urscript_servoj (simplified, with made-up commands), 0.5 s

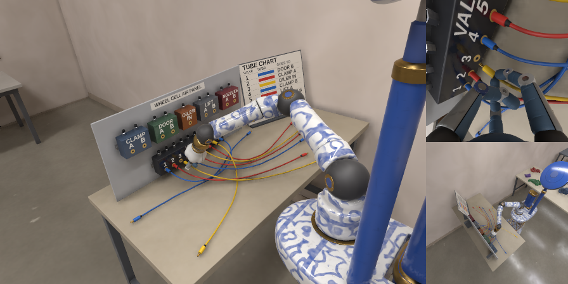R joints 35 71 68 92 75 -52 71, 712 47 72, 57 -3 -82, -82 5 -57, 15, tips 0 28 103, 9 0 144, -9 0 144. Torso joints 576. Base. Camera -171 672 814, 65 -57 -51, -70 -71 -9
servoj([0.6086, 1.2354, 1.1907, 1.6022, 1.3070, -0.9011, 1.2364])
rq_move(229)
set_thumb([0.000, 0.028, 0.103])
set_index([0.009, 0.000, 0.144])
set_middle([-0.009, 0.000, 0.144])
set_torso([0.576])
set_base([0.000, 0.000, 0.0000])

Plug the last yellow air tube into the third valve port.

servoj([0.5668, 1.2603, 1.1795, 1.5210, 1.3451, -0.9154, 1.1989])
rq_move(255)
set_thumb([0.000, 0.028, 0.102])
set_index([-0.006, -0.001, 0.136])
set_middle([0.006, -0.002, 0.135])
